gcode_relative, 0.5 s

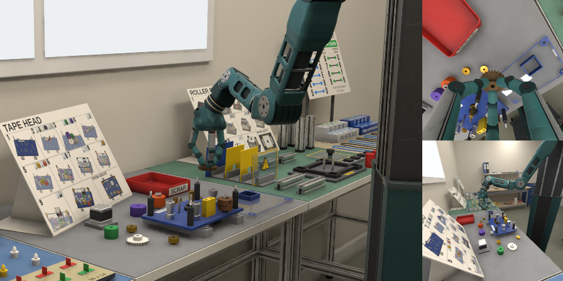R 348 -396 970, 0 1 -100, -97 25 0, 17, tips 0 -17 152, 15 8 152, -14 8 152. Base. Camera 201 1552 1401, 7 -98 -19, -100 -8 3

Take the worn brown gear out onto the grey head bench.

G91 G1 X-9.0 Y-39.5 Z-35.7 A0.0 B0.3 C-7.2 S2.0
